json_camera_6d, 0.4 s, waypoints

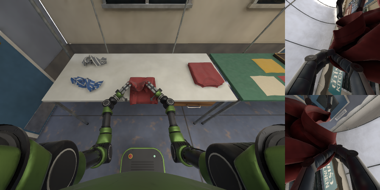R 44 -90 770, -70 -64 -32, 18 28 -94, 0, tips 0 -6 145, 12 -2 145, -12 7 147. L -109 -84 764, 69 -65 -32, 17 -28 95, 0, tips 0 6 145, 12 -3 146, -12 -6 147. Base. Head 0 55. Camera 1518, 0 -57 -82
{"right": {"position": [0.044, -0.090, 0.770], "rotation": [-0.694, 0.715, 0.081, 0.177, 0.278, -0.944], "gripper": 0.000, "thumb": [0.000, -0.006, 0.145], "index": [0.012, -0.002, 0.145], "middle": [-0.012, 0.007, 0.147]}, "left": {"position": [-0.109, -0.084, 0.764], "rotation": [0.702, 0.708, 0.082, 0.170, -0.278, 0.945], "gripper": 0.000, "thumb": [0.000, 0.006, 0.145], "index": [0.012, -0.003, 0.146], "middle": [-0.012, -0.006, 0.147]}, "base": [0.000, 0.000, 0.000], "head": [0.000, 0.960]}

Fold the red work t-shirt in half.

{"right": {"position": [0.046, -0.085, 0.772], "rotation": [-0.695, 0.716, 0.069, 0.177, 0.263, -0.949], "gripper": 0.000, "thumb": [0.000, 0.010, 0.137], "index": [0.012, -0.010, 0.141], "middle": [-0.012, -0.007, 0.141]}, "left": {"position": [-0.108, -0.079, 0.766], "rotation": [0.702, 0.709, 0.070, 0.171, -0.263, 0.950], "gripper": 0.000, "thumb": [0.000, -0.025, 0.124], "index": [0.012, 0.021, 0.131], "middle": [-0.012, 0.021, 0.131]}, "base": [0.000, 0.000, 0.000], "head": [-0.001, 0.957]}
